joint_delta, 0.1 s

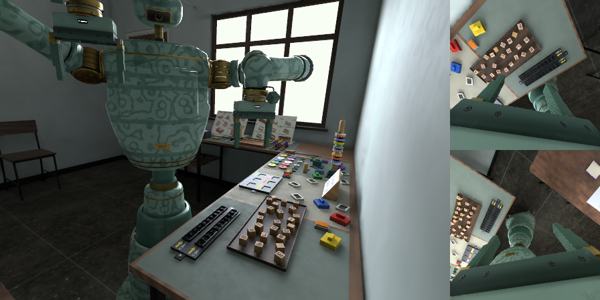R joints 124 39 -95 113 -102 115 -144, 385 -147 469, 0 0 -100, 0 -100 0, 110. L joints 104 59 -102 122 123 -101 89, 393 255 307, 0 0 -100, -8 -100 0, 80. Torso joints 383. Base. Camera 965 6 437, -93 27 -24, 27 96 4

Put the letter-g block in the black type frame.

L447514519489460510321473 B500500500
